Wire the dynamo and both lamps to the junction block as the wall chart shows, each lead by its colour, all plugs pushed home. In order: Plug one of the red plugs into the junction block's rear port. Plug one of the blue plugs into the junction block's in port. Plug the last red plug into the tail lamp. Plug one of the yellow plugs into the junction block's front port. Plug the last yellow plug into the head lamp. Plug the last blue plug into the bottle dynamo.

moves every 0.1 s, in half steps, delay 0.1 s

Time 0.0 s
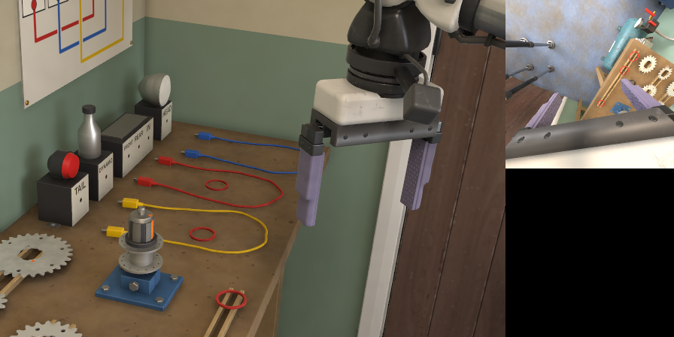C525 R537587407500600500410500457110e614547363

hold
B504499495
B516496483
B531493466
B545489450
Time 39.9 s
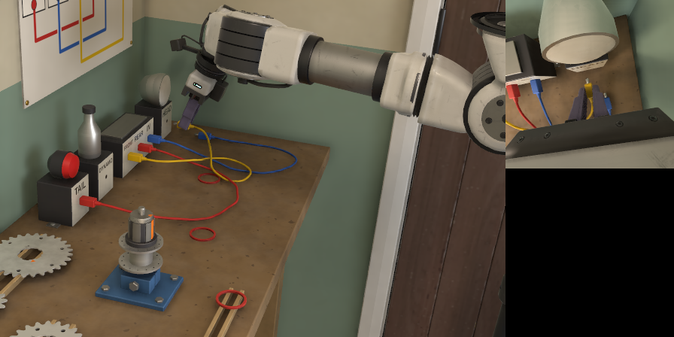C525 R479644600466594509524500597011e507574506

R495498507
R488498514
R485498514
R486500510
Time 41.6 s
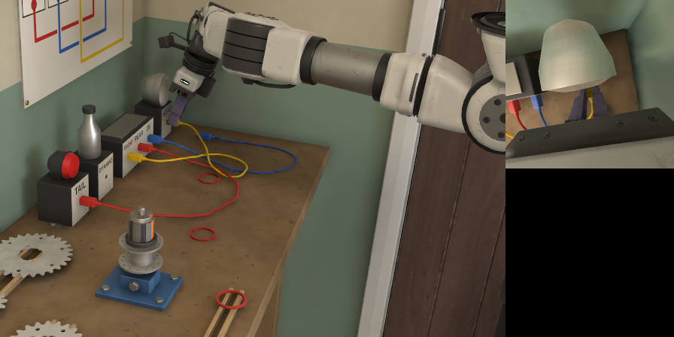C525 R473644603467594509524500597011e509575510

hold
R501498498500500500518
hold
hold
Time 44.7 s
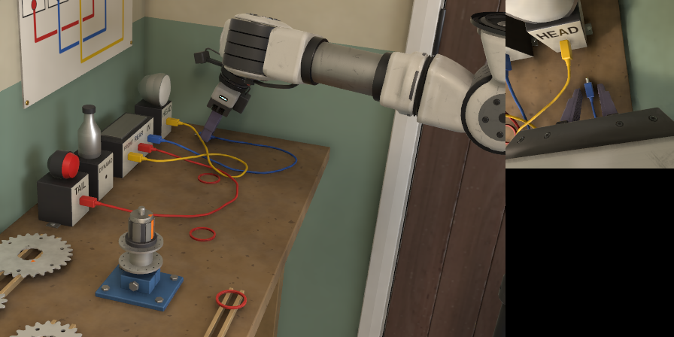C525 R490651605463593507519500598029e510576512

hold
hold
hold
hold
R498464499e497488493
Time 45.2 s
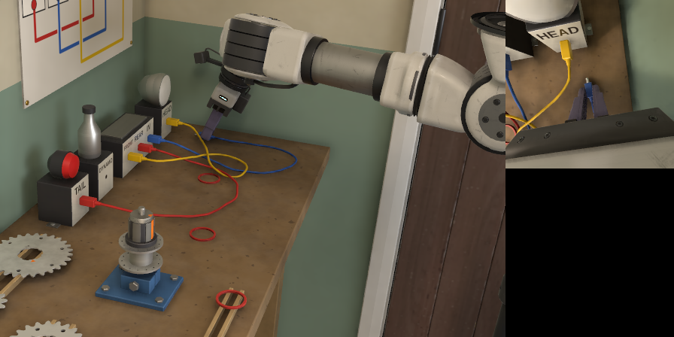C525 R490651605463593507519500598011e510576512

R495430489
R486420464500502500500
R478438434
R469466411
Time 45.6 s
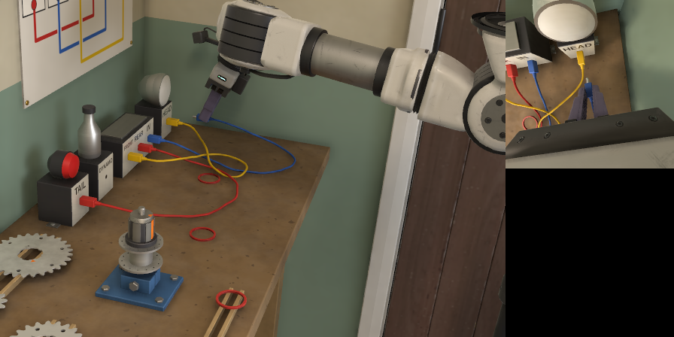C525 R488638600463593508520500598011e508570508

R464488400500502500500
R462498396
R463500395498502499500
R463500395498502499500
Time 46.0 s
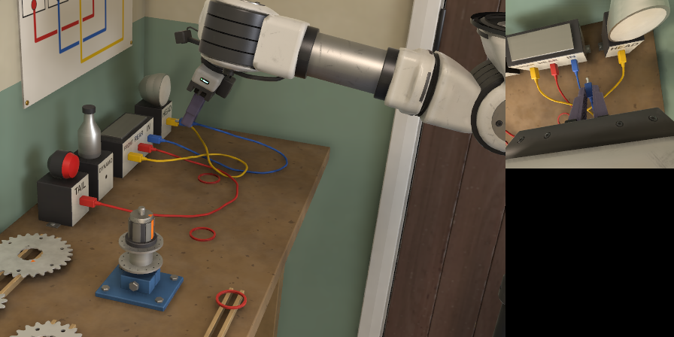C525 R480635579463593508521500598011e503565487

R462500393500502500500e497496396
R462500393500502500500e503498397
R463502395
R462500396500502500500
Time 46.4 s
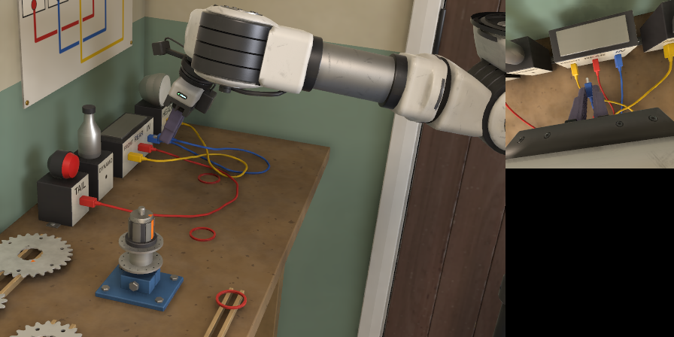C525 R473635556463593509522500598011e502564465

R462502396
R461510398498502499500
R463522406498502499500
R469538435
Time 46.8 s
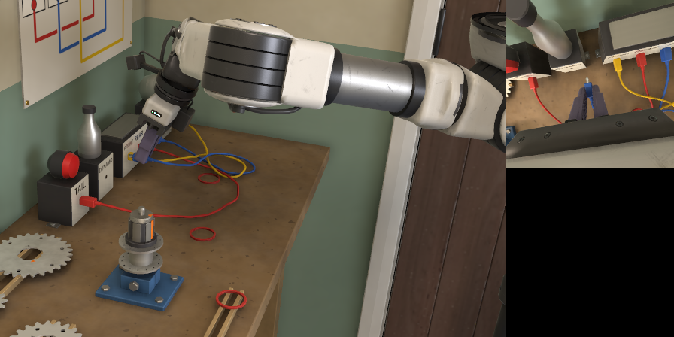C525 R465637535464593509524500597011e506563446

R478546468
R488534489
hold
hold
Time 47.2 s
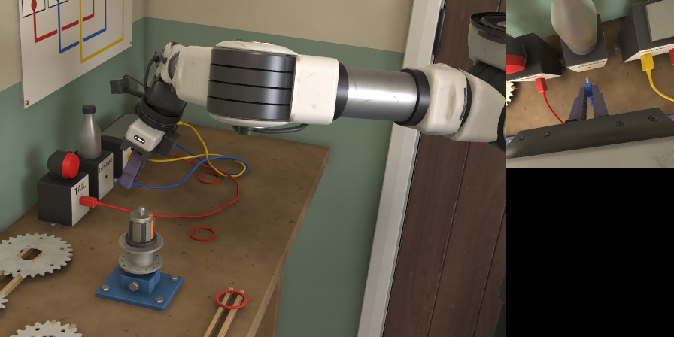C525 R461644528464593509524500597011e508566439

hold
R494500508
R487498515
R487498515
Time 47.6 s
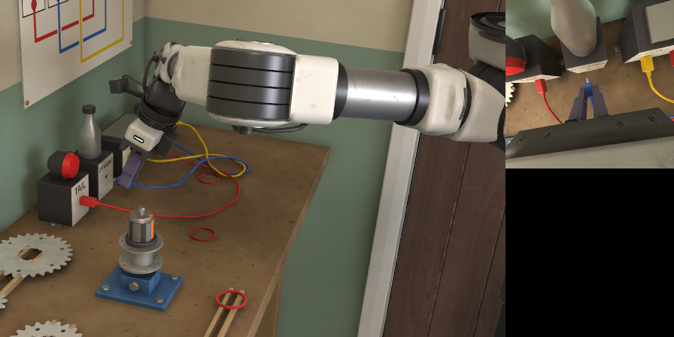C525 R460644529464593509524500597011e508567440

R486498510
R487500505
R485500504
R485500504
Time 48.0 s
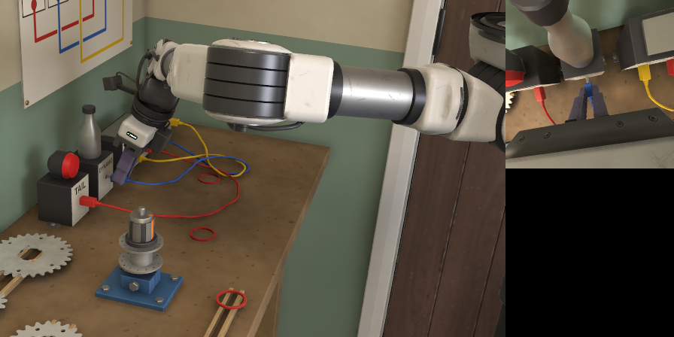C525 R457644531464593509524500597011e507567443

R485498504501500503500
R483498503
R481498504
hold
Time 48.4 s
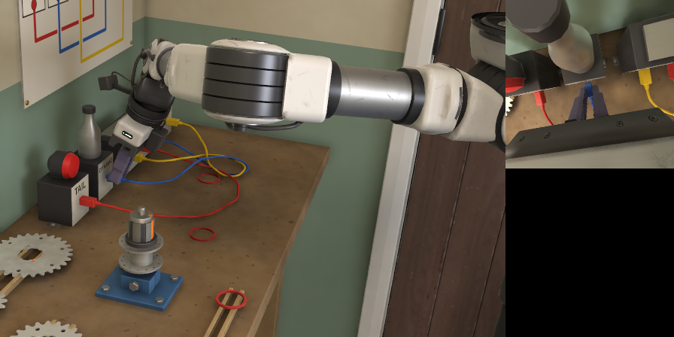C525 R456644532465593509524500597011e506567444

R489498502
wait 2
R496498499
R501498498
R504498498
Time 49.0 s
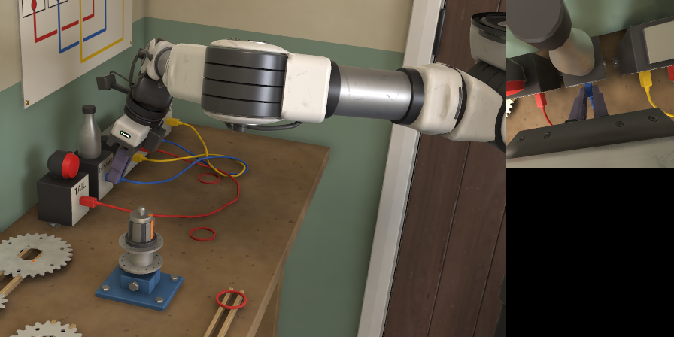C525 R455644532464593509524500597011e506568444

hold
hold
R500498500
hold
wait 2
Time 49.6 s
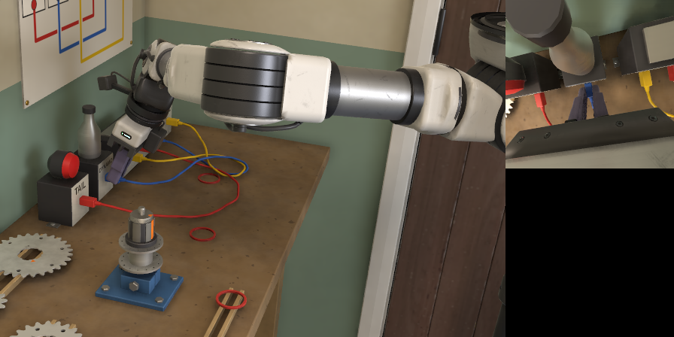C525 R455644532464593509524500597011e506568444

R501500498500500500520
hold
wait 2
R500496500
R508470498
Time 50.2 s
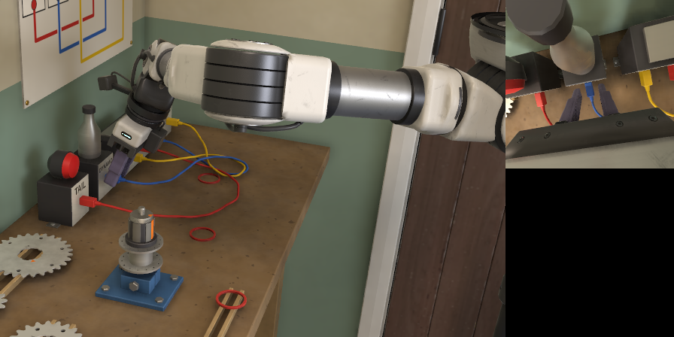C525 R455644532464593509524500597031e506567444

R519438494
R535414485
R546406476
R555410465
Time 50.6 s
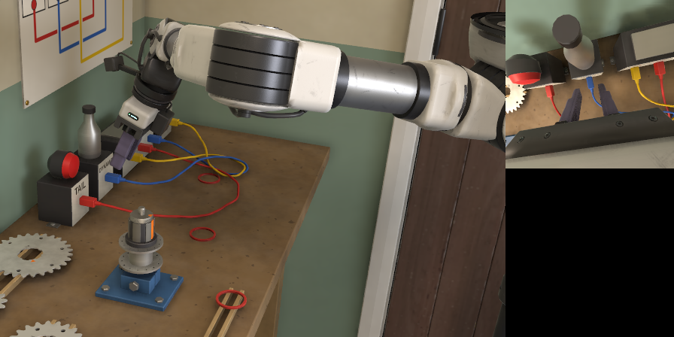C525 R459633530463593510524500597031e508561440

R562420456
R562432456
R553444461
R533466477
